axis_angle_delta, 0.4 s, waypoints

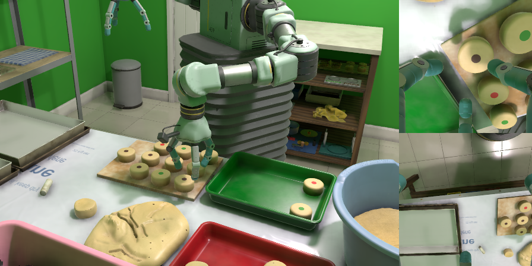R 449 -55 333, 0 0 -100, 0 100 0, 142, tips 0 -82 147, 71 41 147, -71 41 147. L 489 474 77, -1 0 -100, 62 -79 0, 61, tips 0 38 147, 33 -19 146, -33 -19 146. Base. Camera 963 1281 649, -47 -76 -45, -86 52 2

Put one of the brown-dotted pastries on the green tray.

right position: 0.0 0.0 0.0
left position: 9.6 -12.8 -1.0; rotation: -0.05 -0.06 -1.00 5.3; gripper: 6.1; index: 0.0 0.0 0.0; middle: 0.0 0.0 0.0
base: 0.0 0.0 0.0
